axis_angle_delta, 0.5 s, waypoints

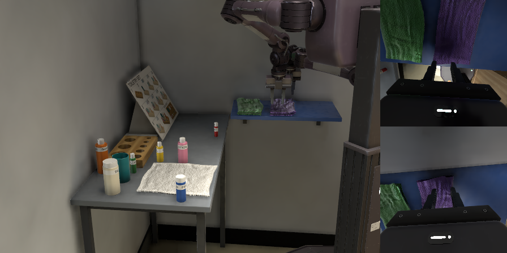R 551 -161 142, 17 -12 -98, -58 -82 0, 34. L 425 3 147, 11 -8 -99, -58 -81 0, 35. Base. Camera -1112 1231 688, 85 -43 -32, -46 -89 -2

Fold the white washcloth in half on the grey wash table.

right position: -3.1 6.6 3.6; rotation: 0.31 0.27 -0.91 25.7; gripper: 3.7
left position: 0.6 5.9 3.1; rotation: 0.22 0.18 -0.96 24.0; gripper: 3.8
base: 0.0 0.0 0.0
